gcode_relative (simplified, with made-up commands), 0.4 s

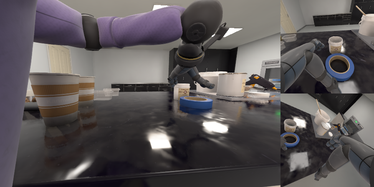R 572 -65 272, 0 0 -100, 100 0 0, 83, tips 17 -11 104, 26 92 107, 7 92 107. L 617 141 73, 53 -25 -81, -43 -90 -1, 83, tips 17 31 91, 26 -113 92, 7 -113 92. Camera 247 60 98, 76 64 -14, 65 -76 0

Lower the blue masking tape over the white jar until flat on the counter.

T1 G91 G1 X0.0 Y-0.1 Z0.0
T2 G91 G1 X3.6 Y1.4 Z-6.7 A0.2 B0.3 C2.5 S82.6
